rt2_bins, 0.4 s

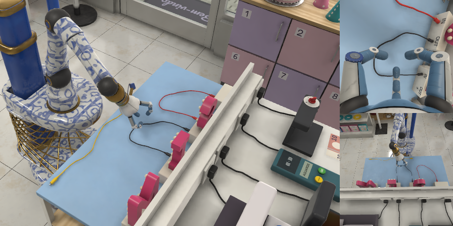R 517 5 75, 38 41 -83, 92 -26 29, 40, tips 0 -28 132, 25 14 133, -24 14 132. Base. Camera 1065 -895 1225, -30 62 -72, 86 50 8

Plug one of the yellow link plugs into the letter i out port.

0 74 163 122 128 130 214 183 128 128 128 128 128 128 128 128 128 128 128 128
